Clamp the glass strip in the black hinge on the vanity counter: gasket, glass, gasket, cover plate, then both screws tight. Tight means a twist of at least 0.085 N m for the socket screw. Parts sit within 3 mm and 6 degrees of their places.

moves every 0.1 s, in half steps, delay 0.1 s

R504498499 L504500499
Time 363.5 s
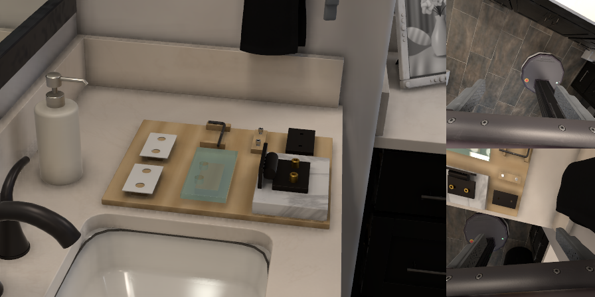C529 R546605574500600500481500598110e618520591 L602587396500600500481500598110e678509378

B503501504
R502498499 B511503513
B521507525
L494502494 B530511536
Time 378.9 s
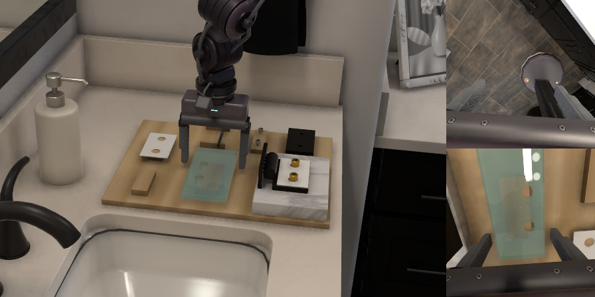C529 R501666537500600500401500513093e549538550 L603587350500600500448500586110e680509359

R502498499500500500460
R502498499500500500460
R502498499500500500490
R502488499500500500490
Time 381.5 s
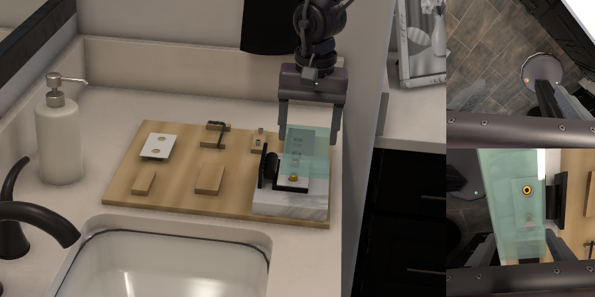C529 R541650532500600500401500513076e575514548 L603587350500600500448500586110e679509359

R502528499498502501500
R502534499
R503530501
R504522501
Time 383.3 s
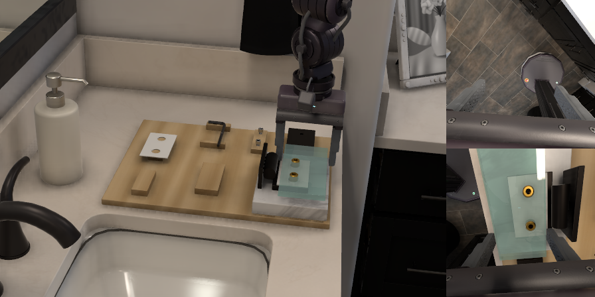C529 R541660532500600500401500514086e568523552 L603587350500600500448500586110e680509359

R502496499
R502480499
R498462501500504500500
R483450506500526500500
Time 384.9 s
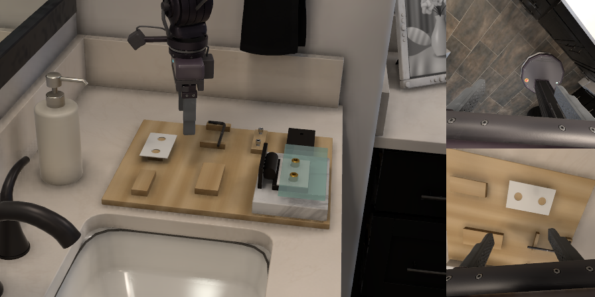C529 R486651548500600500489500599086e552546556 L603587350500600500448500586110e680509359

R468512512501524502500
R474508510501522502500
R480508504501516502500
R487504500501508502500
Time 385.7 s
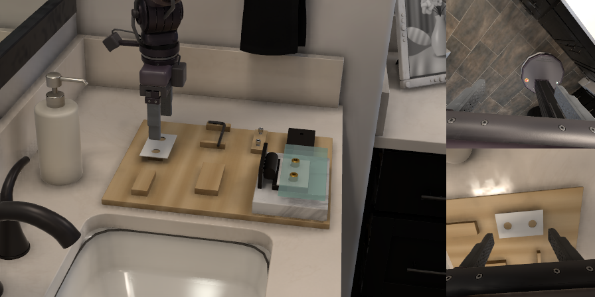C529 R476656551501600500514500599086e544553551 L603587350500600500448500586110e680509359

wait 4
R504496499
hold
hold
R504510501501500502518
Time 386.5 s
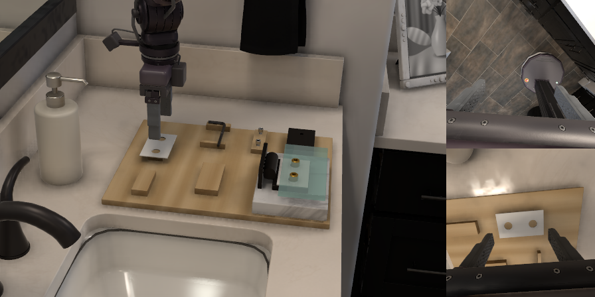C529 R476656551501600500513500599086e544553551 L603587350500600500448500586110e680509359

R504526499
R504532499
R502532499
R502526499
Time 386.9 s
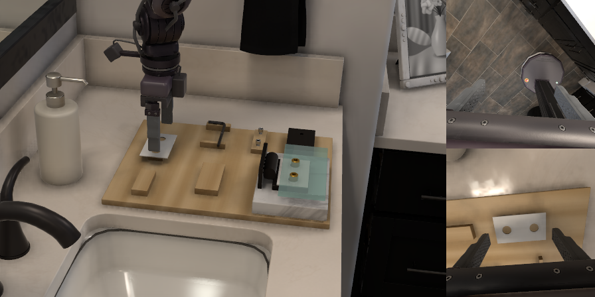C529 R476662551500600500513500599104e542554550 L603587350500600500448500586110e680509359

R504516499
R504508499
R504504501
hold
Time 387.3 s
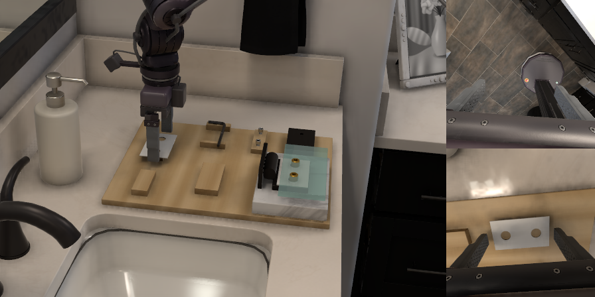C529 R476666551500600500513500599104e541555549 L603587350500600500448500586110e680509359

hold
hold
R504498499500500500482
hold
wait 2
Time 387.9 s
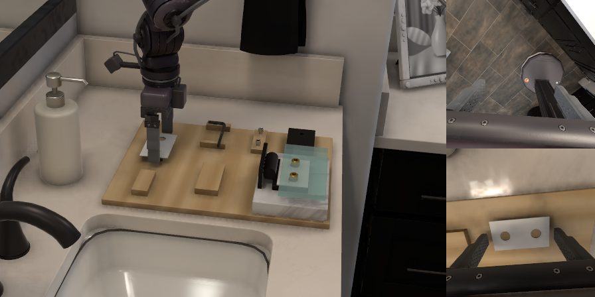C529 R476666551500600500513500599104e541556548 L603587350500600500448500586110e680509359

hold
hold
R504486499
R504468499
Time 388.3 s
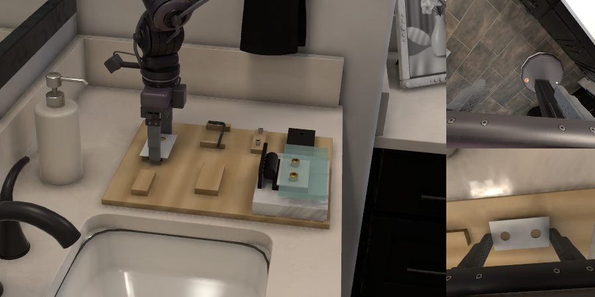C529 R476666551500600500513500599090e541556548 L603587350500600500448500586110e680509359

R504448501
R506430498
R515434495
R530460488
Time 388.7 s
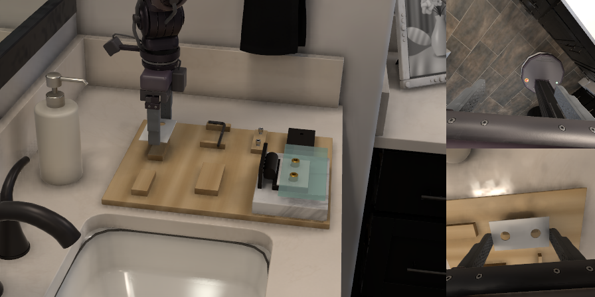C529 R476656551500600500513500599090e544553552 L603587350500600500448500586110e680509359

R535478485e529506524
R536484480e524486515
R536484480e521466508
R547486476e525452505
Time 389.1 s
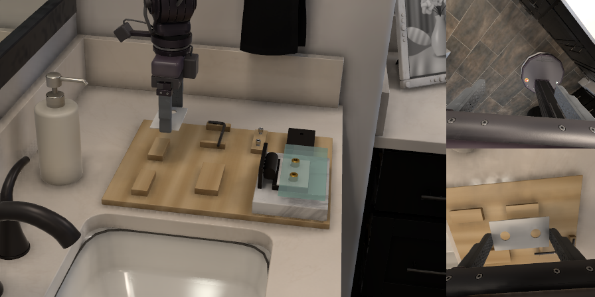C529 R482650548500600500513500599090e551553557 L603587350500600500448500586110e680509359

R574492463
R594498453
R604502450
R605502447
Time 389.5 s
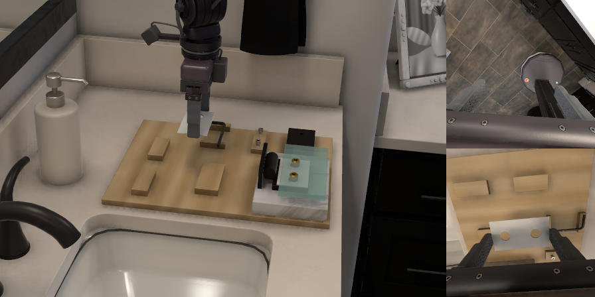C529 R496648540500600501513499599090e559541558 L603587350500600500448500586110e680509359

R600502447
R593502449
R585500456
R569500465
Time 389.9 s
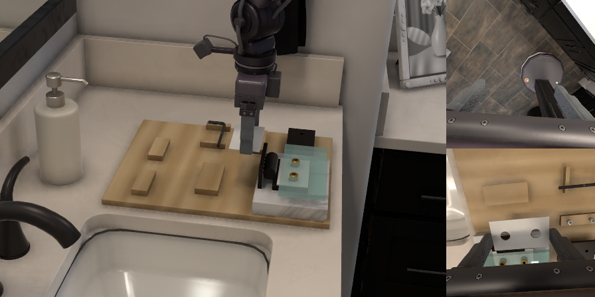C529 R518649528500600501513499599090e568533559 L603587350500600500448500586110e679509359

R547500476
R529500484
R517500493
R510500497
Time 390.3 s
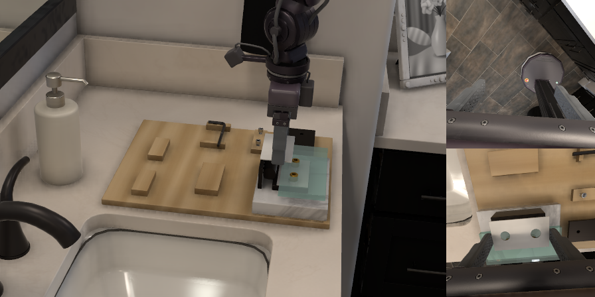C529 R529649522500600500513500599090e571530559 L603587350500600500448500586110e679509359

hold
hold
hold
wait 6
R520502498
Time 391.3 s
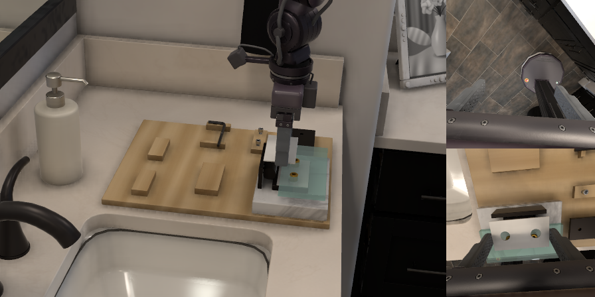C529 R530649522500600500513500599090e572530559 L603587350500600500448500586110e680509359

R539506496
R534518495
R522530497
R510528499
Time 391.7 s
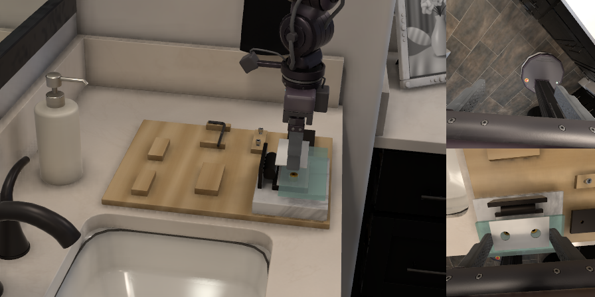C529 R535652521500600501513500599090e573529559 L603587350500600500448500586110e680509359

R502518499
R502512499
R503508501
hold
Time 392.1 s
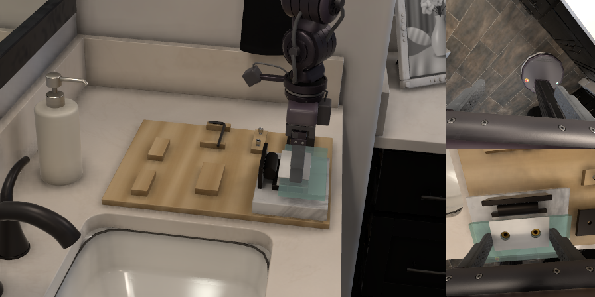C529 R536657521500600500513500599090e570532559 L603587350500600500448500586110e679509359

hold
hold
hold
hold
hold
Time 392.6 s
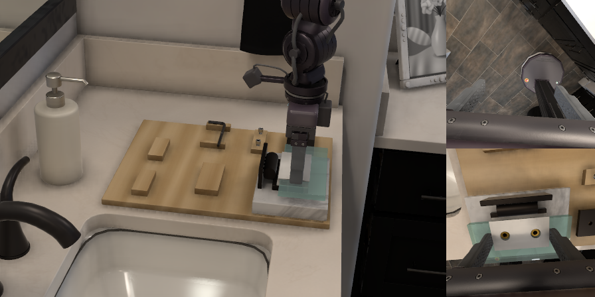C529 R536657521500600500513500599090e569533559 L603587350500600500448500586110e680509359

R502498499500500500515
hold
hold
hold
hold
